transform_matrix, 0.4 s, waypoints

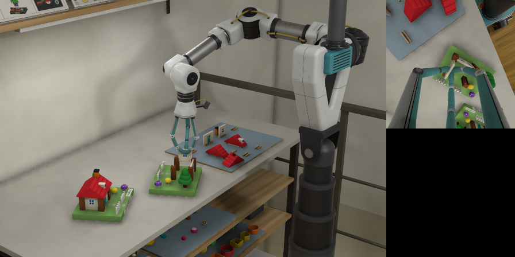R 449 173 101, 5 -4 -100, -55 83 -6, 2, tips 0 -9 199, 4 5 199, -4 5 198. Base. Camera -922 1676 1001, 62 -69 -37, -75 -66 0
matrix: -0.835 -0.547 0.048 0.449 -0.549 0.835 -0.043 0.173 -0.017 -0.062 -0.998 0.101; gripper: 0.002; thumb: 0.000 -0.009 0.199; index: 0.004 0.005 0.199; middle: -0.004 0.005 0.198
base: 0.000 0.000 0.000

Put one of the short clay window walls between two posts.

matrix: -0.835 -0.547 0.048 0.449 -0.549 0.835 -0.042 0.173 -0.018 -0.061 -0.998 0.089; gripper: 0.005; thumb: 0.000 0.006 0.193; index: -0.009 -0.006 0.192; middle: 0.008 -0.005 0.191
